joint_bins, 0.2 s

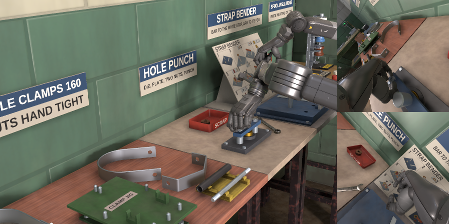R joints 143 68 -113 97 -90 73 -152, 530 -389 194, 0 0 -100, 100 0 0, 13, tips 17 27 106, 17 67 108, 6 44 74, -9 40 66, -21 39 59. L joints 117 1 -107 77 83 -102 129, 550 9 59, 1 1 -100, -54 -84 -1, 7, tips 17 -30 106, 18 -61 107, 7 -43 73, -10 -40 65, -21 -40 59. Torso joints 191. Base. Camera 247 1334 606, 37 -87 -33, -92 -38 -4

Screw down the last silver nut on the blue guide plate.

128 128 128 128 128 128 128 33 128 128 128 128 128 128 128 128 128 128 128 128 128 128 128 129 130 128 132 126 132 123 0 128 124 126 129 131 126 128 128 127 128 128 127 128 128 127 128 128 128 128
